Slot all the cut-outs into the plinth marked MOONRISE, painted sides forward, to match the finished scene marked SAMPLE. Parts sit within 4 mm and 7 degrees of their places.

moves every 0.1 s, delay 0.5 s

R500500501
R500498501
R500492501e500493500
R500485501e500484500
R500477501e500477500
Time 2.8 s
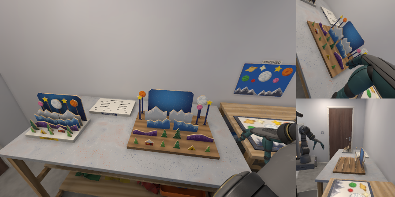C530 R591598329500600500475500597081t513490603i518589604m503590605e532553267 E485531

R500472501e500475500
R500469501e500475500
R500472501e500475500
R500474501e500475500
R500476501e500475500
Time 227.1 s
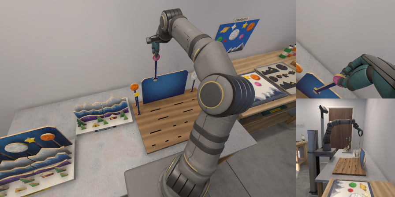C549 R507588399500600500474500597001t513533604i518546605m504547605e539554301 E482549

R448538507e476519517
R452543500
R454546494
R457548489
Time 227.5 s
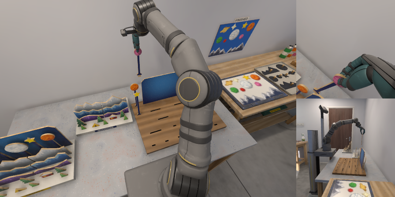C549 R484584402500600500474500597001t513533604i518546605m504547605e529560311 E482549

R458548486
R459548486
R459549487
R460548489
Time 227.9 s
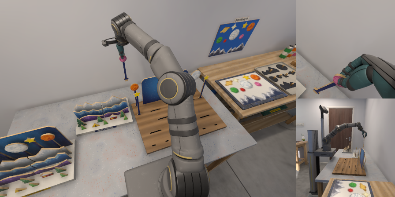C549 R464597406500600500474500597001t513533604i518546605m504547605e519567319 E482549

R463545491
R470535494
R478525496
R488513498
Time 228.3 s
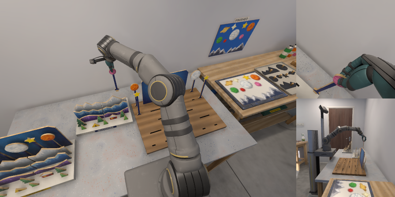C549 R448615401500600500474500597001t513533604i518546605m504547605e512570320 E482549

hold
hold
hold
hold
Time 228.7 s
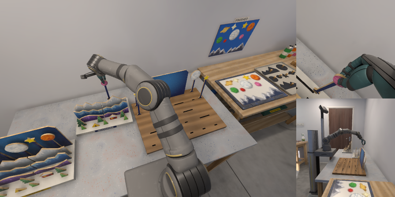C549 R434632398500600500474500597001t513533604i518546605m504547605e503578322 E482549

hold
R502499500
hold
hold
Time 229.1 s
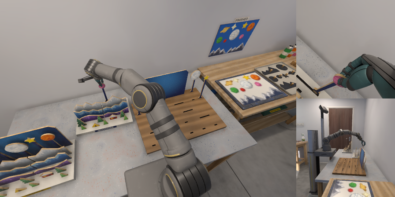C549 R431636397500600500474500597001t513533604i518546605m504547605e500580322 E482549

hold
B500501500
B500508500
R501500500 B500522501
B500538502
B500549503
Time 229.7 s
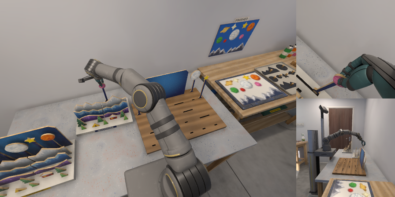C549 R431636397500600500474500597001t513533604i518546605m504547605e500580322 E482549

B500556503
B500557503
B500553503
B500544503
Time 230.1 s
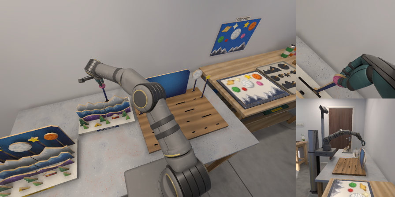C549 R430636397499600500474500597001t513533604i518546605m504547605e501580322 E482549

B500531502
B500515501
hold
hold
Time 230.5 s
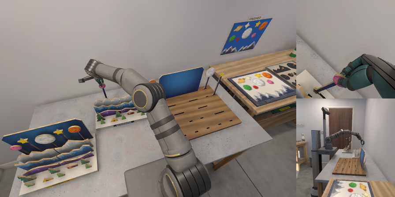C549 R431636397500600500474500597001t513533604i518546605m504547605e504580323 E482549

hold
hold
hold
Rt502512496i499491497m500495498
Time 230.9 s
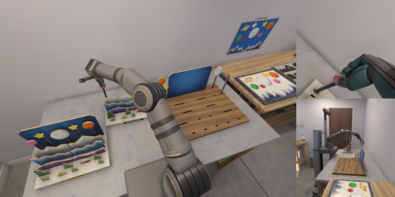C549 R432636398500600500474500597001t513533604i518546605m504547605e502580322 E482549

hold
hold
hold
R503504498500499501500
